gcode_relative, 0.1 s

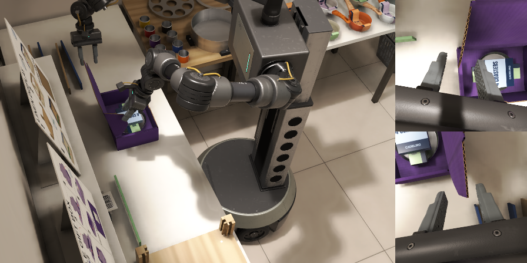R 704 -163 220, 3 40 -92, 98 17 10, 43. L 597 132 230, 48 -4 -88, -13 -99 -3, 41. Base. Camera 681 1334 1675, -18 -59 -79, -98 21 6

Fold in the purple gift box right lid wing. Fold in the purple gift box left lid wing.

T1 G91 G1 X-14.6 Y-1.6 Z-0.4 A-0.1 B-0.2 C0.1 S16.2
T2 G91 G1 X-11.1 Y-1.6 Z-5.4 A0.0 B0.2 C0.1 S15.6
